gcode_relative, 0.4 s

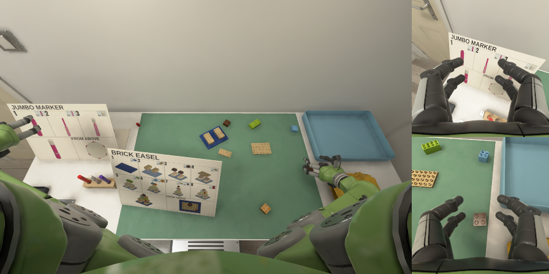R 428 -501 66, 74 11 -67, 14 -99 0, 61, tips 18 -38 147, 18 39 146, -18 39 147, -18 -39 147. L 436 620 357, 77 28 -57, 34 -94 0, 62, tips 18 39 147, 18 -39 147, -18 -39 147, -18 39 147. Base. Head 0 60. Camera 99 0 873, 50 0 -87, 0 -100 0

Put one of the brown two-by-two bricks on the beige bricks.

T1 G91 G1 X-2.4 Y2.1 Z-23.3 A0.0 B0.0 C0.0 S34.6
T1 M100 (thumb) 0.0 14.8 0.0
T1 M100 (index) 0.0 -13.5 0.0
T1 M100 (middle) 0.0 -13.5 0.0
T1 M100 (ring) 0.0 14.0 0.0
T2 G91 G1 X-0.2 Y0.3 Z-0.1 A0.0 B0.0 C0.0 S61.9
